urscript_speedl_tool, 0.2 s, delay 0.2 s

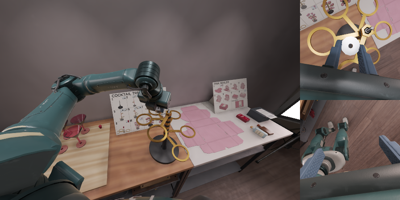R 305 189 -26, 0 100 0, 90 0 -43, 110. L 35 283 347, 20 88 43, 91 0 -42, 32. Base. Head 25 34. Camera 661, 0 56 83, 100 0 0

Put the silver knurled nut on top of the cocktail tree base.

speedl(in_tool([0.000, 0.000, 0.000, 0.00, 0.00, 0.00]), a=5) # right
rq_move(0) # right
speedl(in_tool([0.002, 0.029, -0.011, -0.03, -0.01, 0.12]), a=5) # left
rq_move(255) # left
set_base([0.000, 0.000, 0.00])
set_head([0.00, 0.00])
